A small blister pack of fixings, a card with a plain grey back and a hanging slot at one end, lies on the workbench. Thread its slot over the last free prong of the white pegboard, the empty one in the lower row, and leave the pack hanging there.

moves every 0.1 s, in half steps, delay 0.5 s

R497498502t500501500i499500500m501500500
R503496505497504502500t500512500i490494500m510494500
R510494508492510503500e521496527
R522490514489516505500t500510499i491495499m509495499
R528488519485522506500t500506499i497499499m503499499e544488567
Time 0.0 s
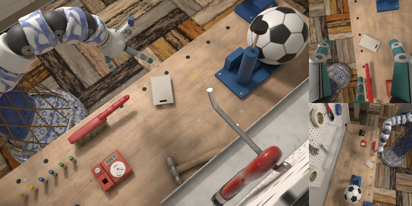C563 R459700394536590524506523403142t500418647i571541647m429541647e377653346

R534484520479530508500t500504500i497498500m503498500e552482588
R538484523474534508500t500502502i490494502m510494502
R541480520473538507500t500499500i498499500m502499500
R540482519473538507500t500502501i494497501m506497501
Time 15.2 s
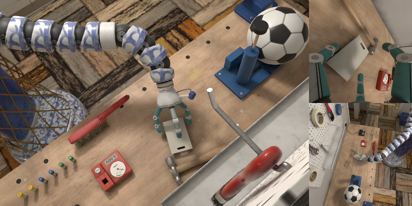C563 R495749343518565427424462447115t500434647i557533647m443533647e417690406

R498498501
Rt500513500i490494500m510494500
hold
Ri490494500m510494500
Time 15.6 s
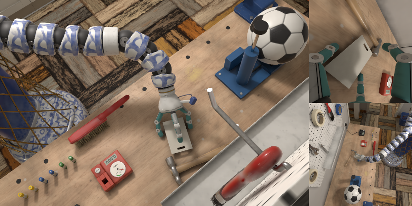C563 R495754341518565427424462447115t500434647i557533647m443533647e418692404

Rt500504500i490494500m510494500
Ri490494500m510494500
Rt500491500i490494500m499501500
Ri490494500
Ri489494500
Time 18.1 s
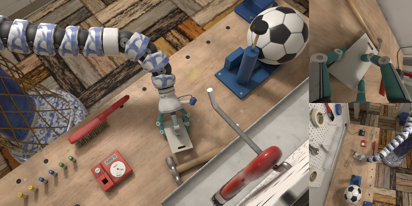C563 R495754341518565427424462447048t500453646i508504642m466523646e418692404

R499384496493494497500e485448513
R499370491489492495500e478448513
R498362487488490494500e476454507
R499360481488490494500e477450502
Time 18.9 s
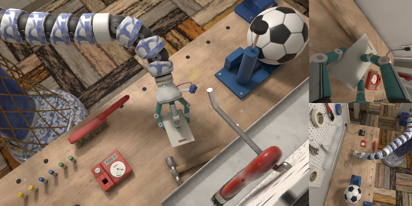C563 R496729340522563425425462445048t500454646i508504642m465522646e415680407

R505362465487488492500e493450483
R506364459486490490500e494450480
R506366459486488490500e496454476
R505370455486488490500e499474457
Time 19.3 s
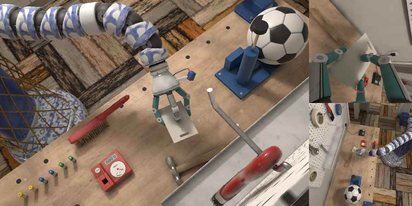C563 R497705336530557424428461443047t500454646i508504642m465521646e411671406

R507374454486488490500e504498436
R511374456488488489500e506494435
R511376453488486489500
R513370452486486488500
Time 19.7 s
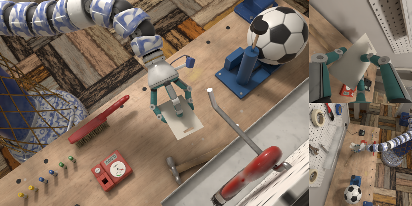C563 R498682329538550422430461440047t500454646i508504642m465521646e409662404

R515368451486484488500
R516370453488486486500m509488497e505434472
R516376453488486486500
R517388461488486486500e511456463
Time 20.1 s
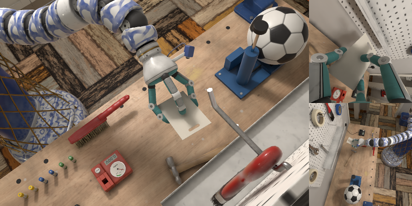C563 R501657320547541422432460438047t500454646i508504642m465521646e410657393

R514404468489488488500e517484447
R513424476e521498446
R509444484495494496500e521492464
R504466492
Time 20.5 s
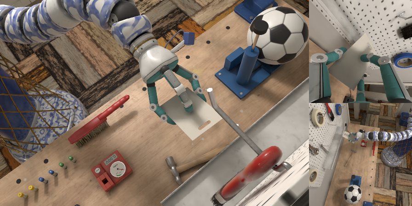C563 R504638312555533424435460435047t500455646i508504642m465521646e411649389

R500480500
hold
hold
hold
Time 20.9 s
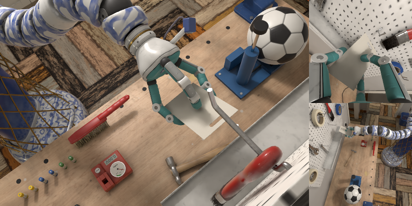C563 R507622306561526426436461434047t500455646i508504642m465521646e413643382

hold
hold
hold
hold
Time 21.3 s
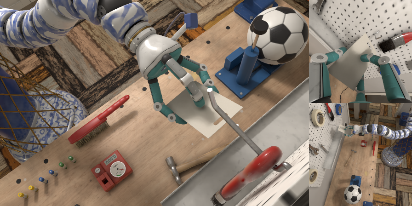C563 R507619305562526426437460433047t500455646i508504642m465521646e415641380

R497496507
hold
hold
Rm508487497
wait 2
R500484500496502498500
R502470496492502496500
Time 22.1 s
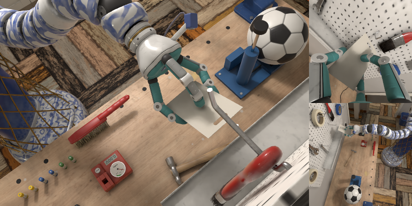C563 R507619306562525426437460433047t500455646i508504642m465521646e415641380

R504456492487502495500
R506450488483504493500
R511456485479504490500
R512468482477504492500
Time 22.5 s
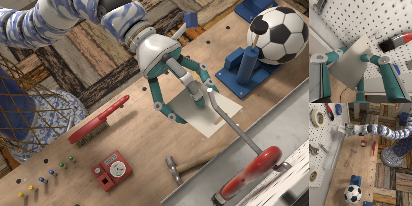C563 R507619306562525426437460433047t500454646i508504642m465520646e415641380

R511484480480504492500
R510494483483502493500
R511502488
R509508492
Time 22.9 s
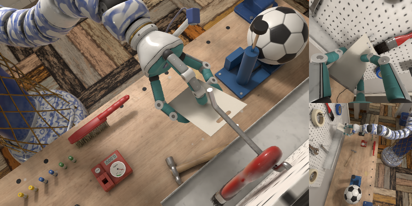C563 R508613304562519424435458437047t500454646i508504642m465520646e416640380

R503506493497500499500
hold
hold
hold
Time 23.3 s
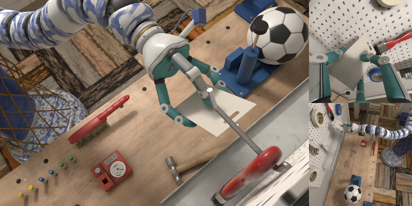C563 R511609300560507421431454444047t500454646i508504642m465520646e419643378

R498496504
hold
hold
R497496502
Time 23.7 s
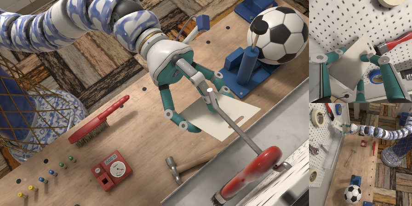C563 R512610299560505420431453445047t500454646i508504642m465520646e419645377

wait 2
R497498502
R499500503498502501500
R500504500
R500508500
R499508498497500499500
R502510499496500498500
R502510499495500496500
R502510499495500496500
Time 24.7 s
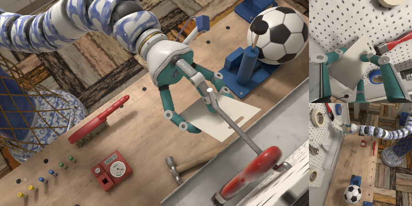C563 R512610298560504420431453445047t500454646i508504642m465520646e419645377

R501510497494500495500
R501510497494500495500
R501510497493500493500
R502510499493500493500
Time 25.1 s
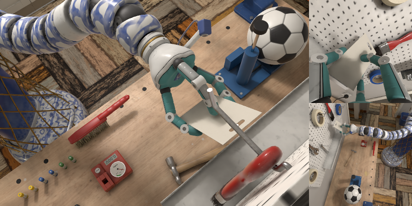C563 R513612298560503420431452446047t500454646i508504642m465520646e419647376

R502512499493500493500
R503514498491500494500
R501512497491500494500
R502510499491500494500
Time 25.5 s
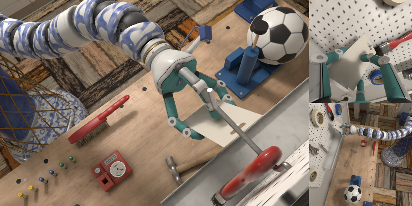C563 R513614297560499420429452448047t500454646i508504642m465520646e419651375

R501504497493500493500
R502502496493500493500
R502502496491500494500
R504502495490500492500
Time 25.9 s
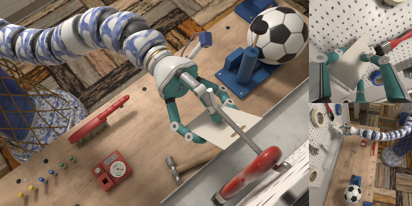C563 R514617296559493420427453450047t500455646i508504642m465520646e419658372

R504504492490500492500m509489497
R506504491489500491500
R506504491489498491500
R507504493489498491500
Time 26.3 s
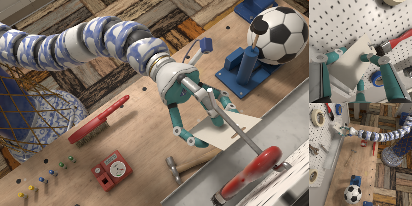C563 R515618295559488420426453452047t500455646i508504642m465520646e419661371

R506504491490500492500
R505504494490500492500
R504504492489500491500
R504504492489500491500
